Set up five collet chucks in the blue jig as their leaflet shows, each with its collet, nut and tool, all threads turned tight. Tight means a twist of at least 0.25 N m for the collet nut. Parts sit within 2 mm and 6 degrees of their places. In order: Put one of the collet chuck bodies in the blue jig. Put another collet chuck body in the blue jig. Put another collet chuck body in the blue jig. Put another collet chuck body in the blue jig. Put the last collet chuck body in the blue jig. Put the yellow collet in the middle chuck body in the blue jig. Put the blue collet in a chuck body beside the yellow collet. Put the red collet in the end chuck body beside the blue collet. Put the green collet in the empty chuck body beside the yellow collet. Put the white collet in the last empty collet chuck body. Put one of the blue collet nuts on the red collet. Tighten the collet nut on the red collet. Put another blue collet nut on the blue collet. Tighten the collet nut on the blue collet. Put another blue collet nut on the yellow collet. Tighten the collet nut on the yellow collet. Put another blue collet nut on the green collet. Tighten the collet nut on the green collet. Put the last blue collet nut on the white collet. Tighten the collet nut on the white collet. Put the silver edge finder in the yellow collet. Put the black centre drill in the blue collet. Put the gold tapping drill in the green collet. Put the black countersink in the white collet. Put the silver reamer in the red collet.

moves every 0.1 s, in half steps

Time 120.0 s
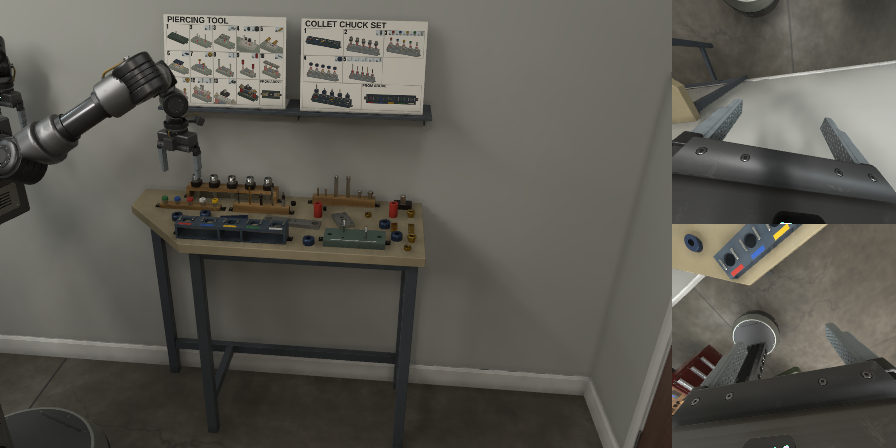C527 R387682676500600500590500457110e385595616 L209687791500600500410500543110e166605748

hold
B499500498
B498500492
B496500484
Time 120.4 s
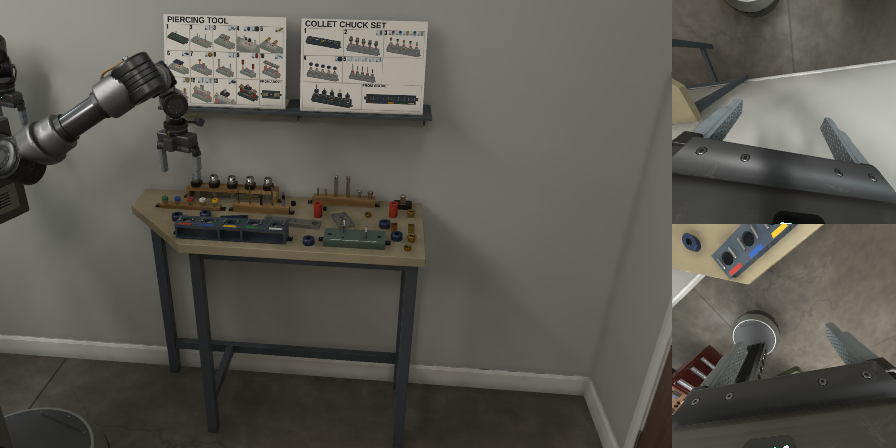C527 R388682674500600500590500456110e385595615 L210687791500600500410500544110e167605748

B494500476
R502500496 L503498498 B491500468
R501500494 B489500461
L502498496 B487501453
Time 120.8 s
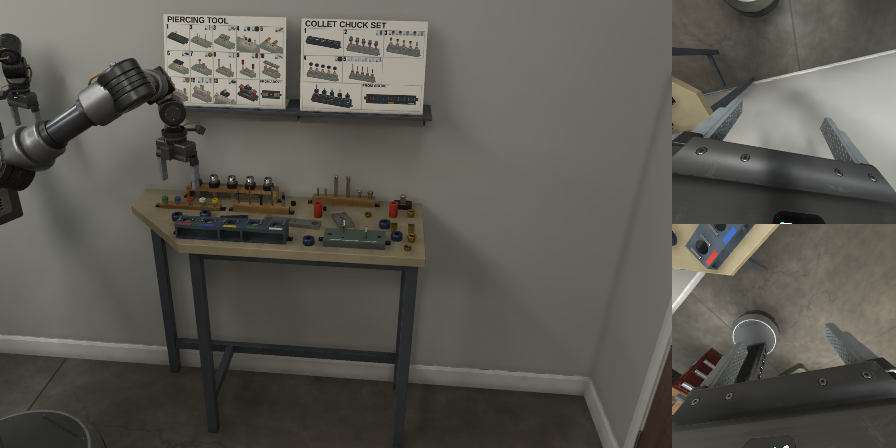C527 R390682659500600500586500449110e382595599 L223687790500600500414500551110e177605751

L501498497 B485501447
R501498497 B483501441
B482501437
B481501430
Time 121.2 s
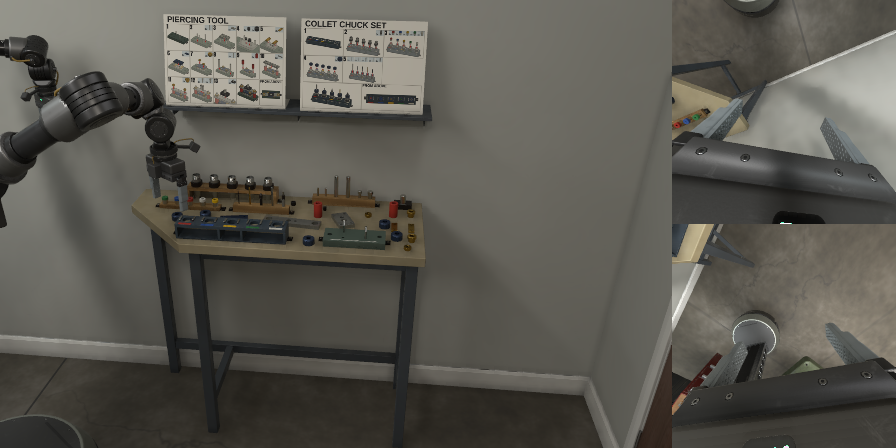C527 R391682621500600500574500433110e372595569 L253687783500600500426500567110e196605754

R498500497 L502498499 B480501426
B478502422
B477502420
B477502418
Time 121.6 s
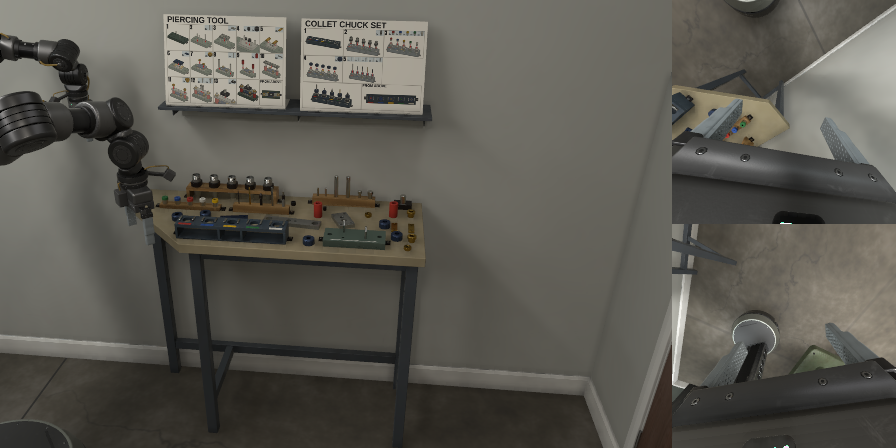C527 R381682578500600500557500418110e352595532 L285687767500600500443500582110e223605752

B477502416
B476502414
B476502416
B476502416
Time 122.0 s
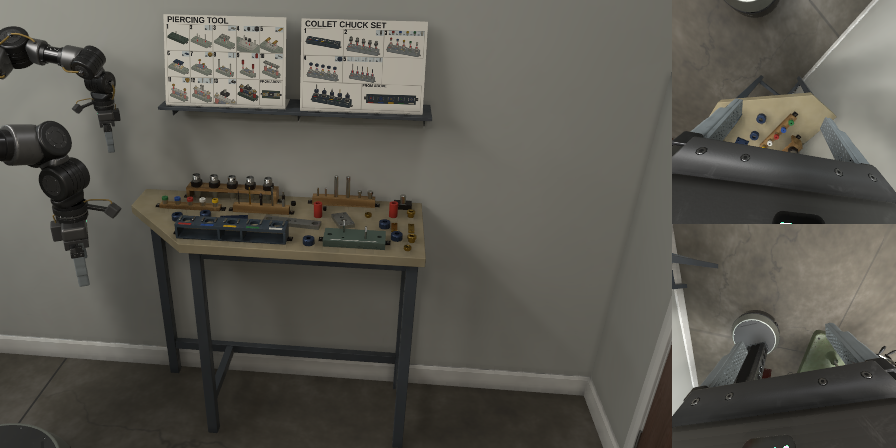C527 R364682540500600500537500407110e321595498 L311687746500600500463500593110e251605744

L497500499 B477502418
B478502420
B479502424
B479502427
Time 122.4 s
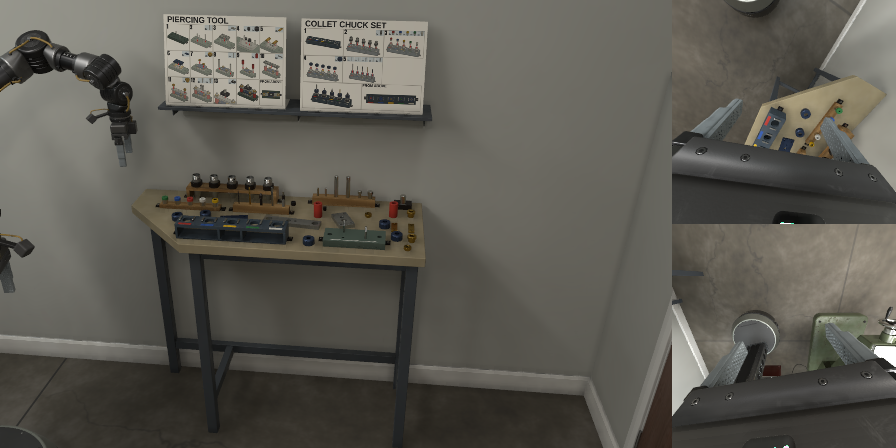C527 R332682501500600500511500401110e284595474 L336687713500600500489500599110e275605729

B480502432
B482501435
B484501441
L499500503 B485501447
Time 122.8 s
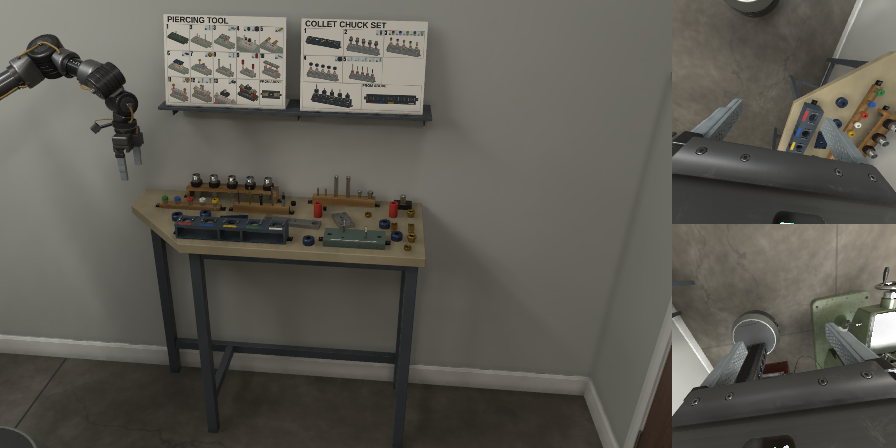C527 R304682479500600500492500400110e251595461 L347687687500600500508500600110e290605714

B487501453
R501500502 B489501461
B491501467
R504500502 B493501475
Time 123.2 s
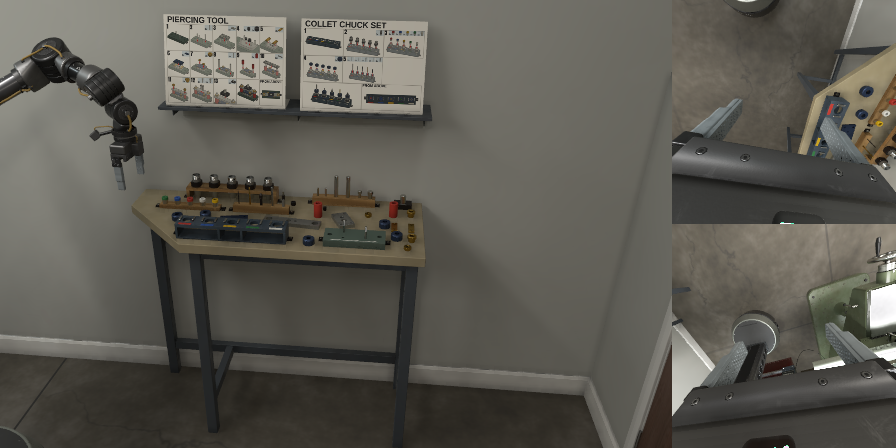C527 R285682469500600500481500402110e228595457 L351687671500600500518500598110e299605703

L499500503 B496501484
R505500504 L501502504 B498501491
B501501497
B506501499
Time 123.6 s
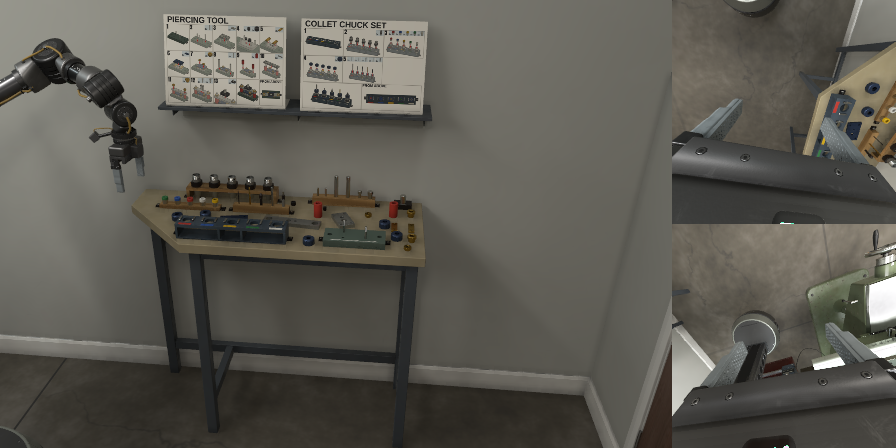C527 R283682468500600500479500402110e224595456 L352687669500600500520500598110e300605700

B512501499
B517501498
R505502497 B523501496
B529500495
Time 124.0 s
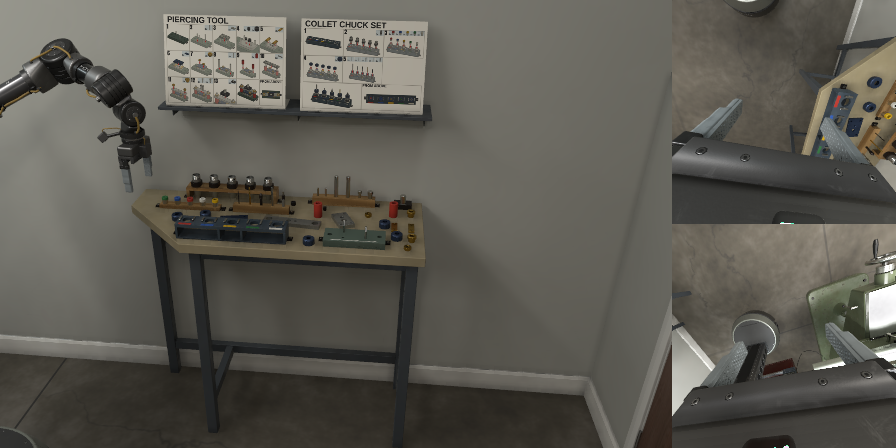C527 R292682467500600500480500402110e232595455 L359687668500600500520500598110e306605700

B534500494
B539500495
B544500495
B549500495
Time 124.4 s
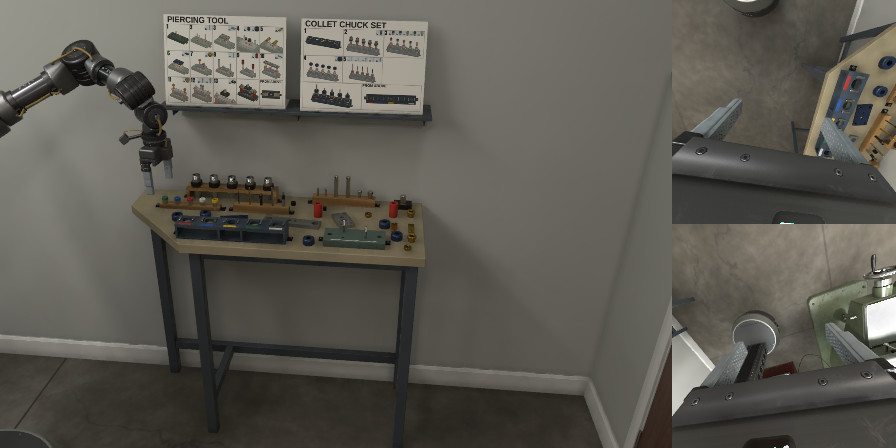C527 R308682463500600500480500402110e247595452 L376687664500600500520500598110e322605696

B554500495
B556499495
B561499495
B564499497
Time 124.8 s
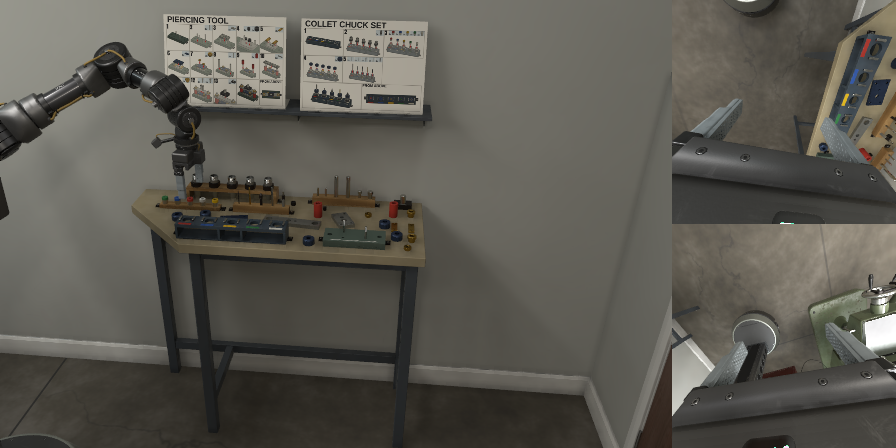C527 R332682458500600500479500402110e269595447 L401687658500600500521500598110e346605691

B567499498
B570499498
B571499499
B573499499
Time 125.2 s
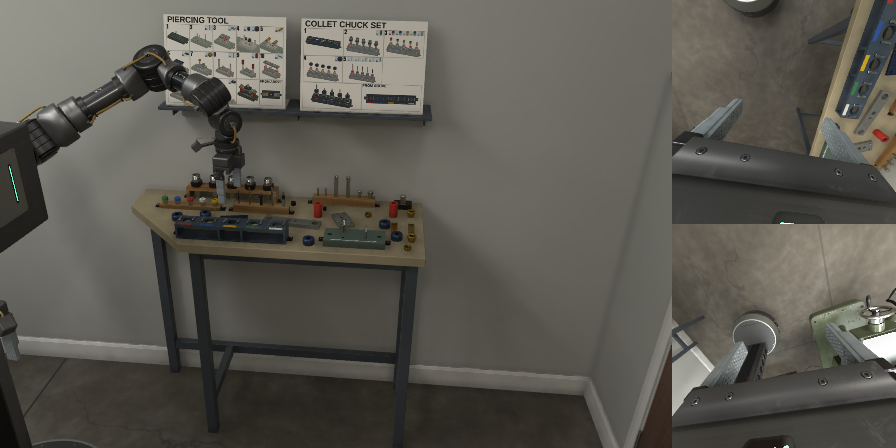C527 R360682451500600500479500402110e297595441 L431687651500600500521500598110e376605684

B574499499
B575499500
B575499501
B575500501
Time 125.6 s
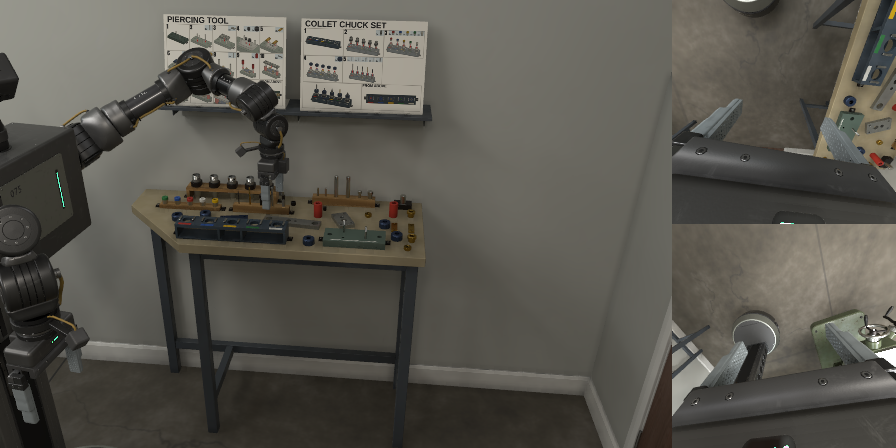C527 R390682444500600500478500402110e327595434 L462687644500600500522500598110e407605677

B574500502
B572500501
B571500499
B568500499
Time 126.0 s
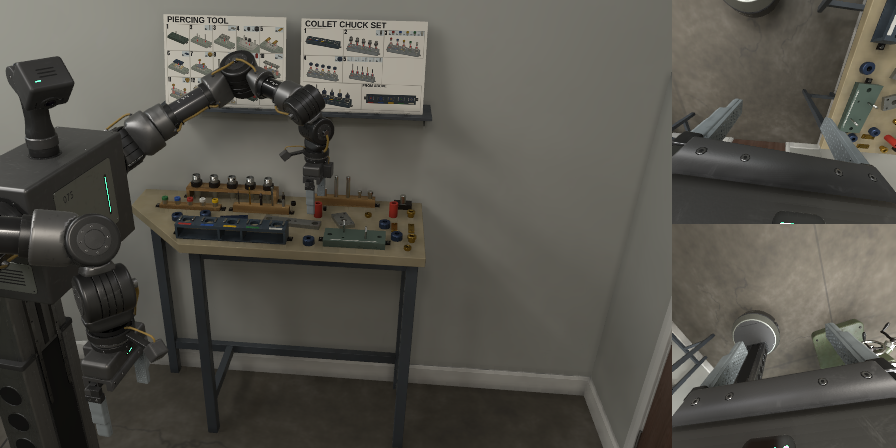C527 R421682437500600500478500402110e358595427 L492687637500600500522500598110e437605670

B566500499
B563500500
B559500500
B556500500
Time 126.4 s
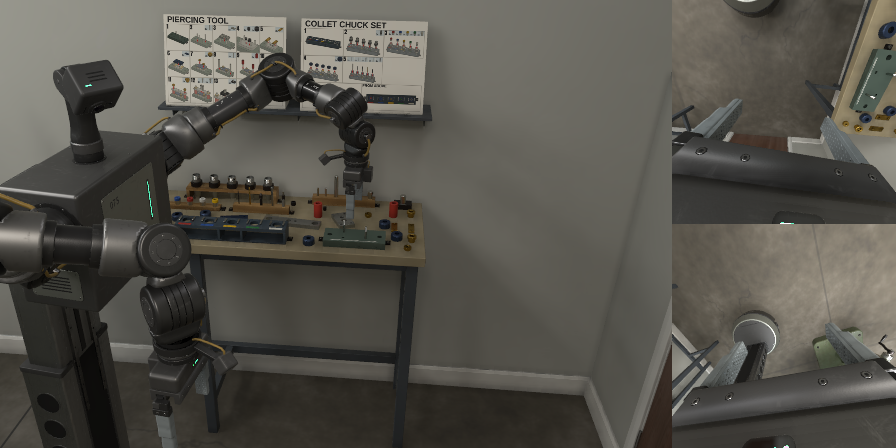C527 R446682431500600500478500402110e384595421 L518687631500600500522500598110e463605664

B552500499
B548500499
B543500499
B538500500
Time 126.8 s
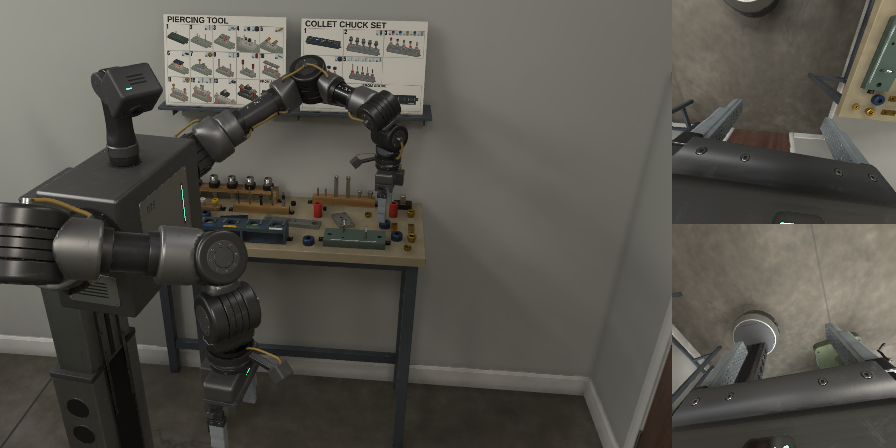C527 R465682427500600500478500402110e404595417 L537687627500600500522500598110e484605660

B532500500
B526500500
B521500500
B516500500
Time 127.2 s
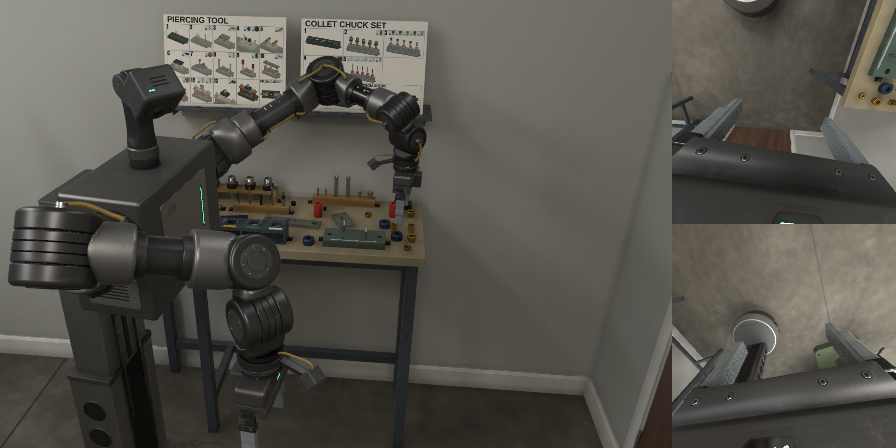C527 R475682425500600500478500402110e415595414 L548687625500600500522500598110e495605657

B510500500
hold
B501500505
B501500513
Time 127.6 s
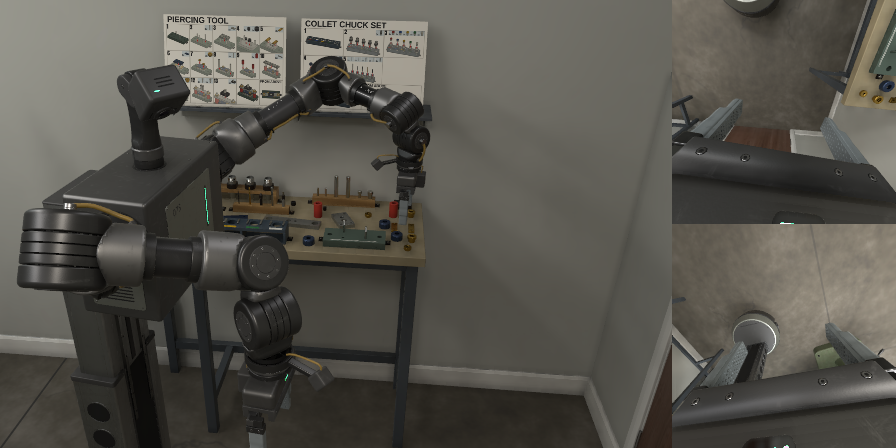C527 R478682425500600500479500402110e418595414 L549687625500600500521500598110e498605657

B502500524
L502502503 B503500533
R507500503 L503502505 B504500543
R505500504 B505500550
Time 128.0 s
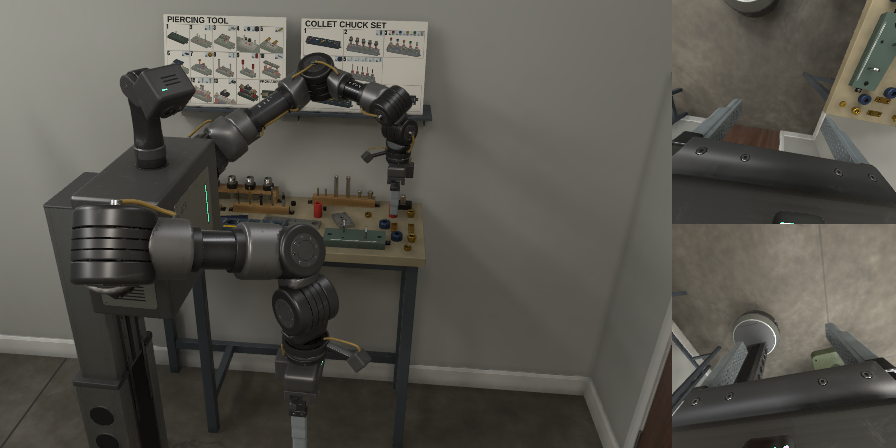C527 R493682434500600500489500401110e433595417 L542687641500600500511500599110e489605666

B505500558
R498498504 L497500502 B506500565
L497500502 B507500570
B507500575
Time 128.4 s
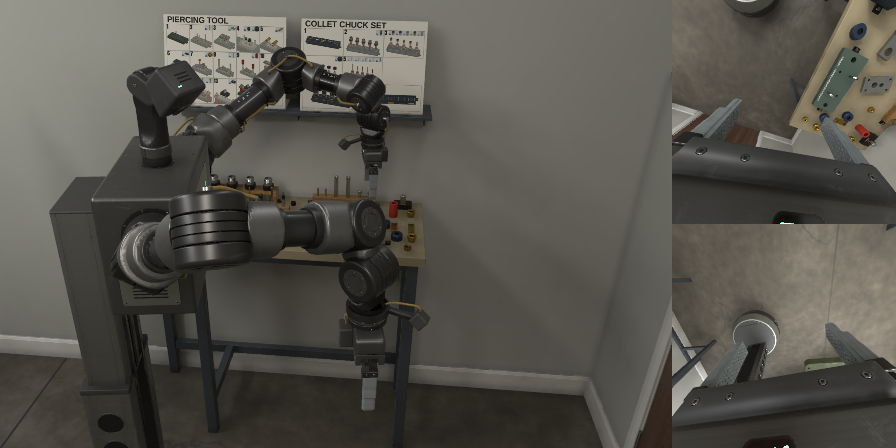C527 R514682453500600500506500400110e461595427 L527687665500600500494500600110e470605682

B507500579
R501500502 L499500503 B508500582
B508500583
B508500583
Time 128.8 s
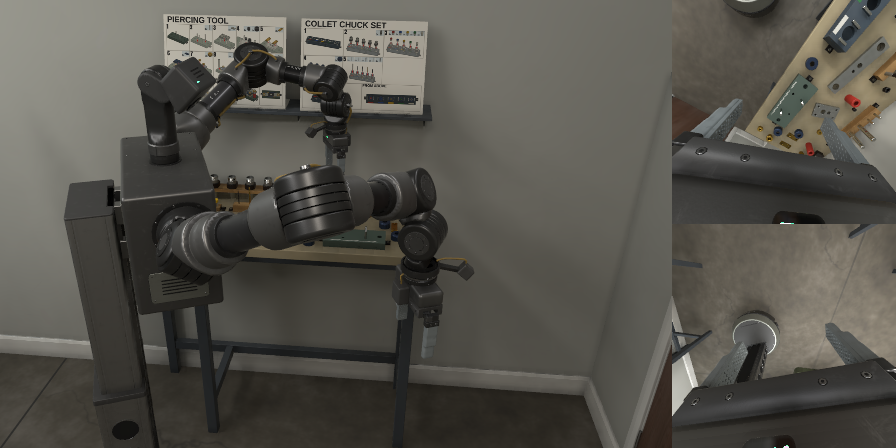C527 R541682490500600500532500405110e493595447 L498687698500600500468500595110e441605697

B508500583
B508500581
B507500579
B507500574
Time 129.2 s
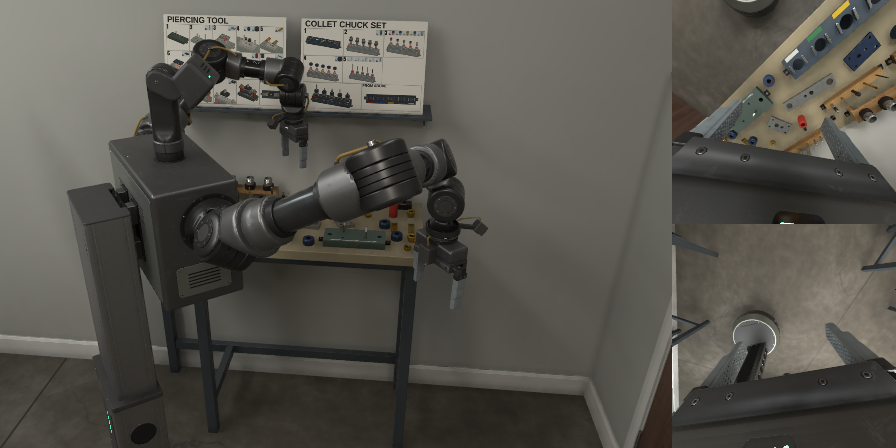C527 R556682527500600500553500415110e519595474 L465687719500600500446500584110e409605705

B507500569
B506500563
B505500555
R499500496 L501498497 B505500547
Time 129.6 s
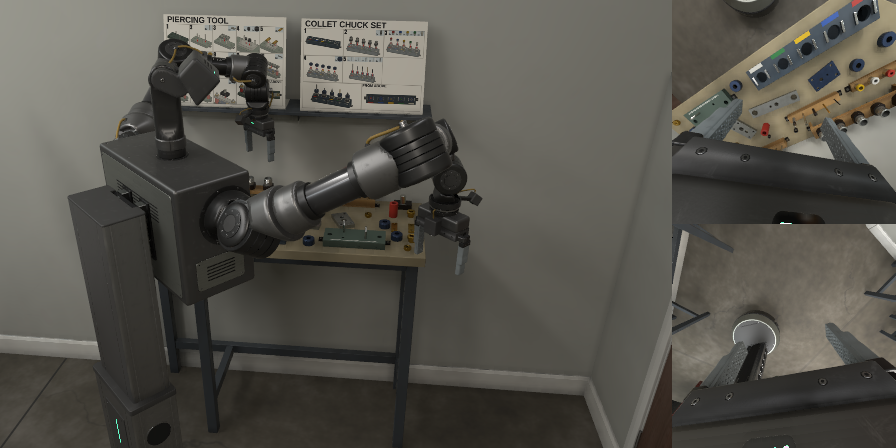C527 R561682553500600500566500425110e535595499 L440687728500600500434500575110e384605705

L502498496 B504500538
B503500529
R501500497 L503500498 B502500519
B501500509
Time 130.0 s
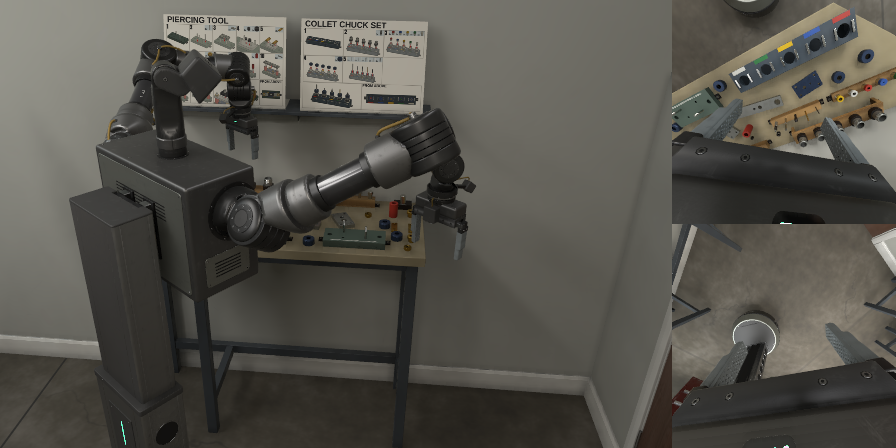C527 R561682569500600500573500432110e541595512 L425687732500600500427500568110e372605704

R501500494 L503498498
hold
hold
L500500500
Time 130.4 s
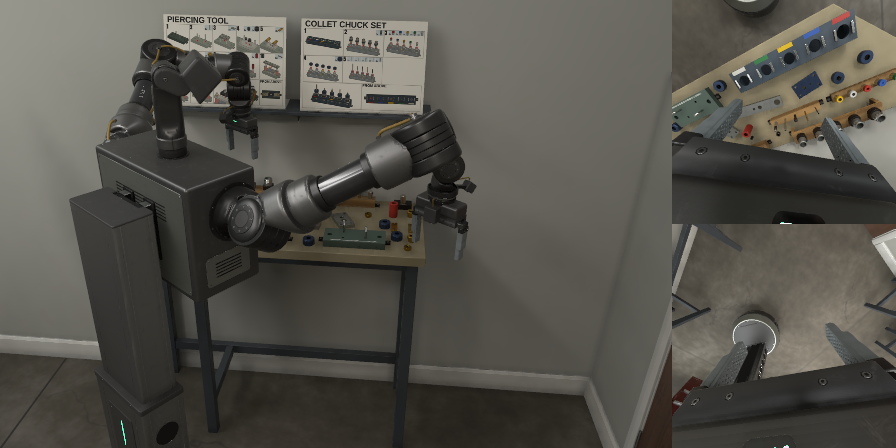C527 R562682568500600500573500432110e541595512 L426687731500600500427500568110e372605704

hold
hold
hold
hold
L484504501504516499460
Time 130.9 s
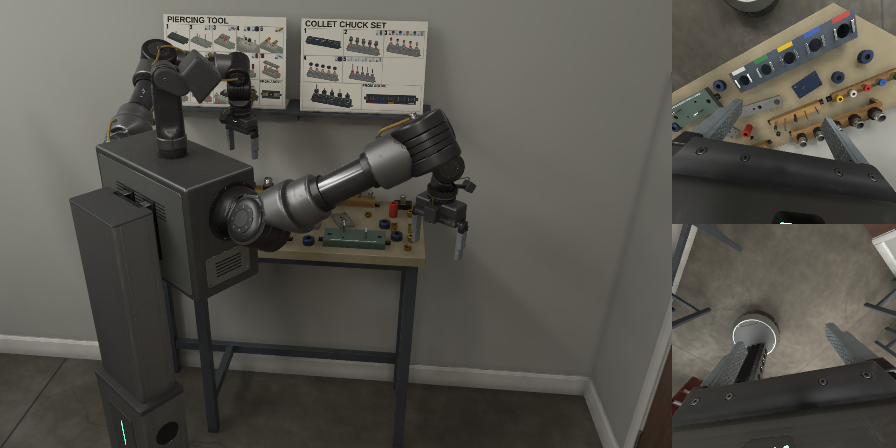C527 R562682568500600500573500432110e541595512 L426687732500600500427500568110e372605704

L463510506510536501460
L433518508517564501460
L411522511524582503460
L396526514527598508460e383510491
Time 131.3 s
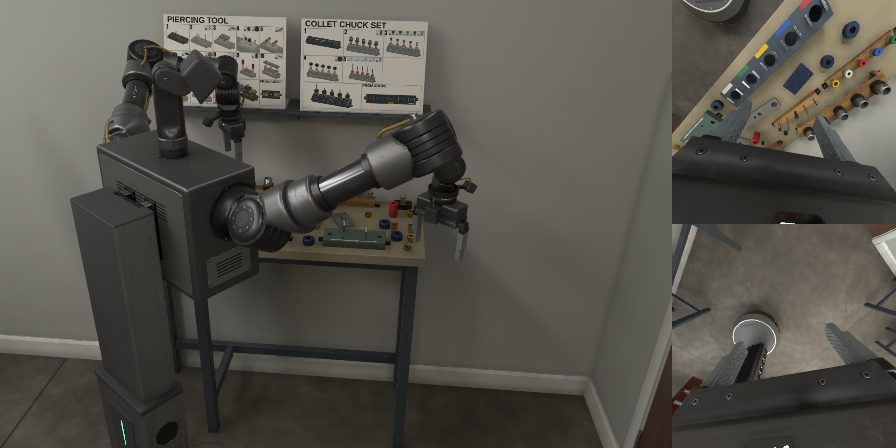C527 R562682568500600500573500432110e541595512 L415690733501599510457491590079e359606704

L391528513529606512467e375530490
L391530513531608518500e367552488
L391530513533606521500e360568481
L390528516536606524500e360588471
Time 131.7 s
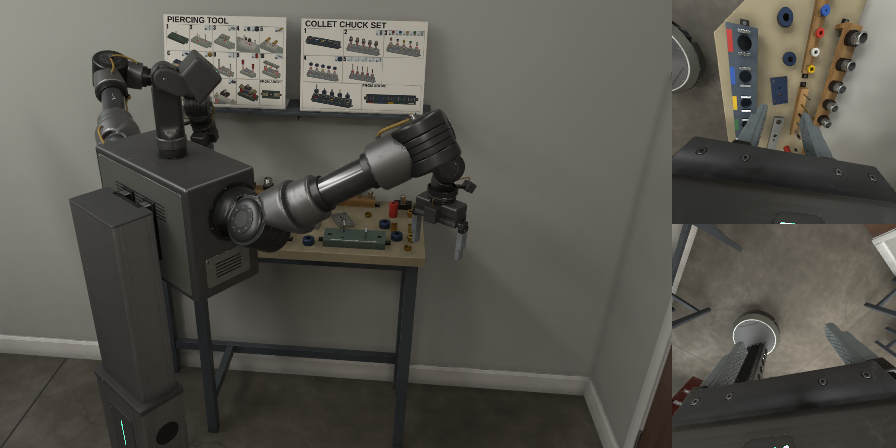C527 R562682568500600500573500432110e541595512 L394695736505596529527471592046e334615701

L389528514536606529500e357610459
L394528513537602533500e368640451
L398528513538596535500
L400528512539588537500e392640421
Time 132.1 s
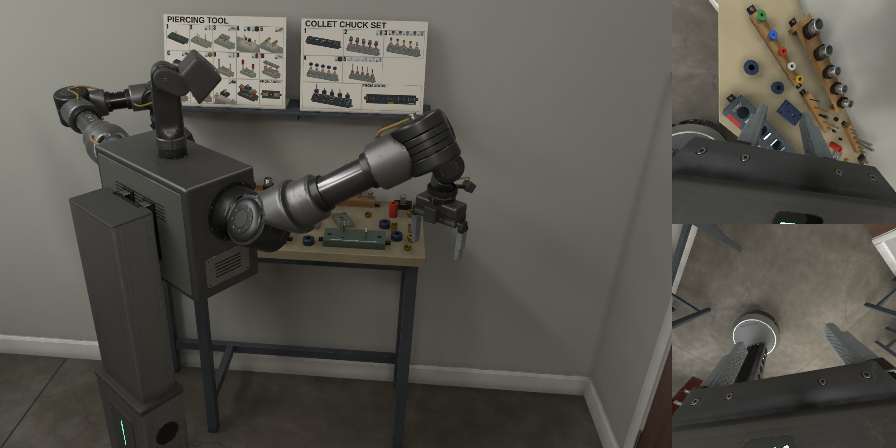C527 R561682568500600500573500432110e541595512 L376700738512589544578465551046e307640691

L406524510537582538500e399616404
L406522510538576539500e407582389
L413518510538572539500e419556386
L423514508535562534500
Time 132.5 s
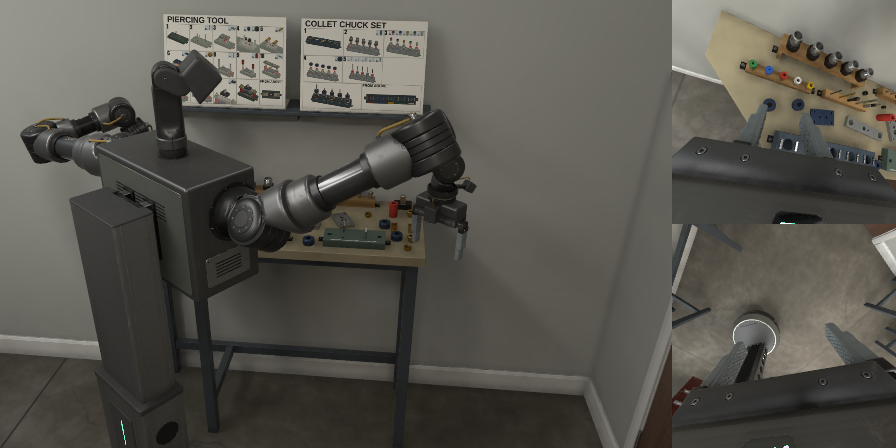C527 R562682568500600500573500432110e541595512 L355706740519579558598485488046e290658671

L447510507526544524500
L469508504514526514500
L489504502507512507500
hold
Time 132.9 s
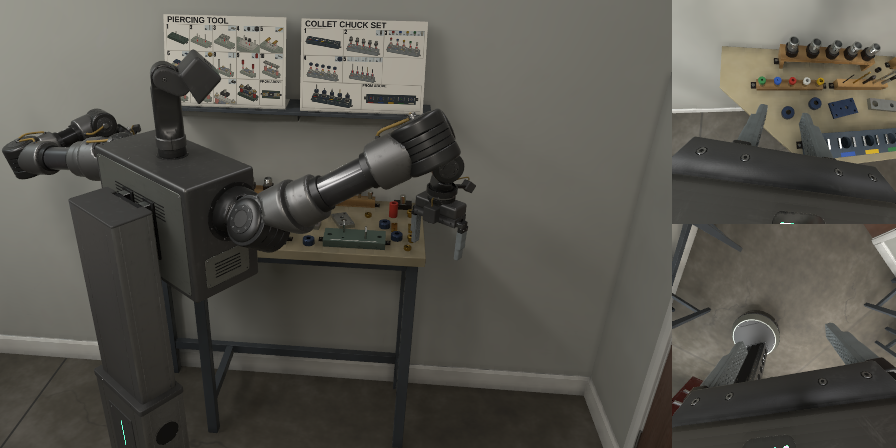C527 R561682568500600500573500432110e541595512 L347707741523574563594500466046e284664660

hold
L500500500
L500498500
L501490504
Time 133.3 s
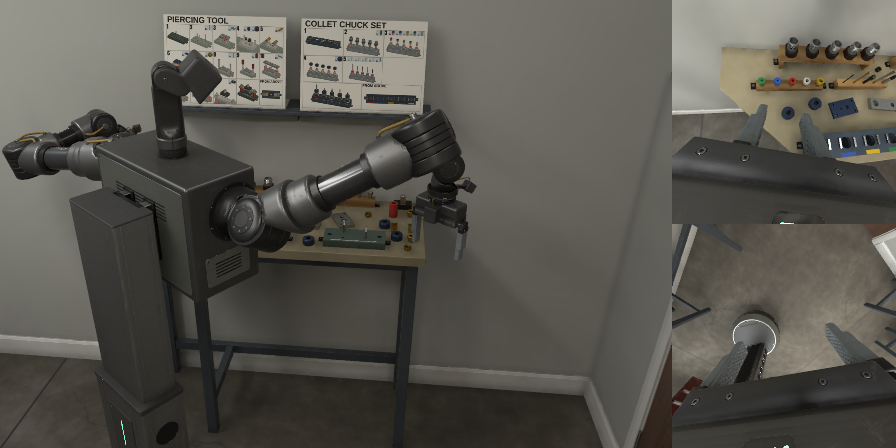C527 R562682568500600500573500432110e541595512 L347707741523574563594500466046e284664659

L505482511500502500500
L511490527
L519506543
L526528564
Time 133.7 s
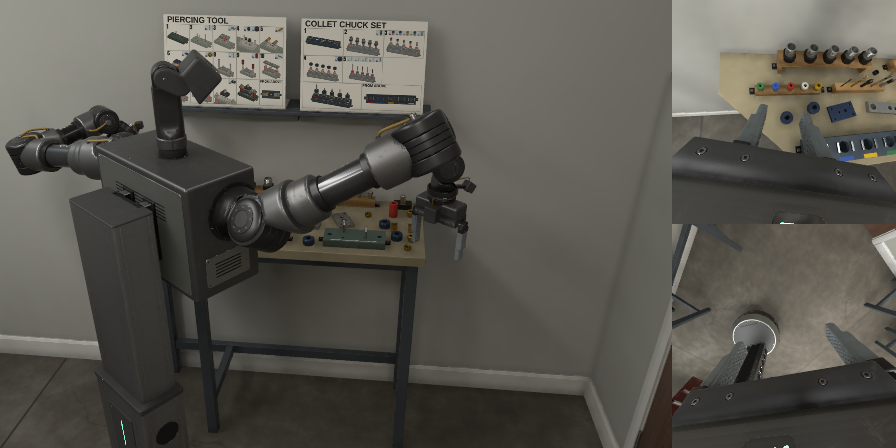C527 R562682568500600500573500432110e541595512 L349705744523574563594500465046e286661664

L532538584e535472563
L536546596e546470573
L539546601500500500500e557454582
L540546603e569446586
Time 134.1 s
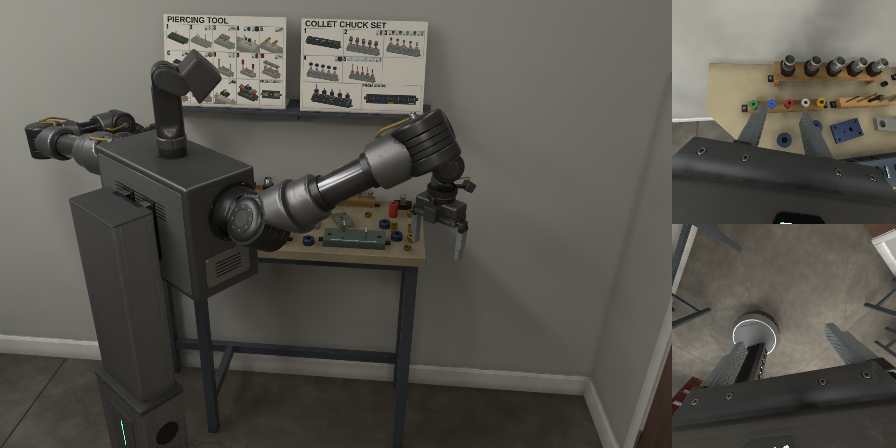C527 R561682568500600500573500432110e541595512 L356714763523575563594500465046e294654678

L542548602
L539546601
Re500500500 L538546597e593484575
L533544581
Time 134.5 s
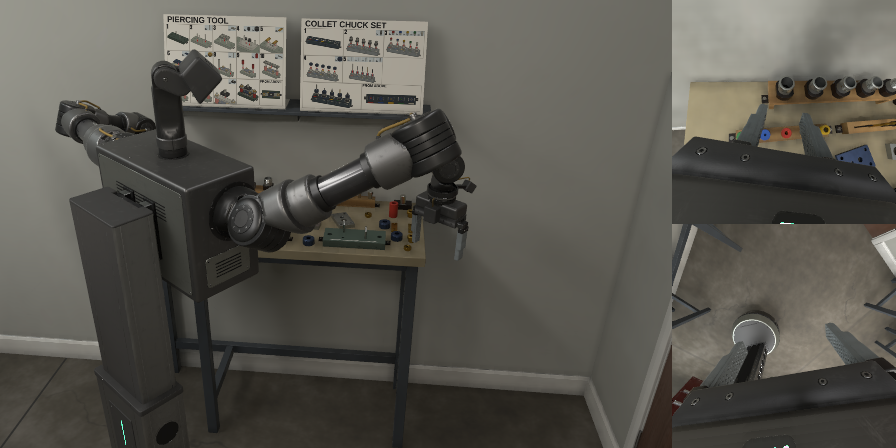C527 R562682568500600500573500432110e541595512 L363723783523575562594500465046e311646694

L528544563
L518534545
L512528528
L506516516
